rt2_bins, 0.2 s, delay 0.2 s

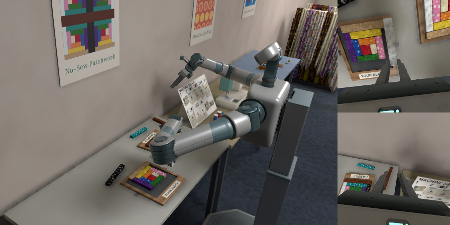R 695 -237 313, 57 0 -82, -1 -100 0, 45. L 424 270 85, 0 0 -100, -4 -100 0, 26. Base. Camera -167 1520 1106, 40 -79 -46, -87 -48 7

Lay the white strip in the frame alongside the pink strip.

0 128 128 128 128 128 128 166 128 128 121 128 127 128 213 128 128 128
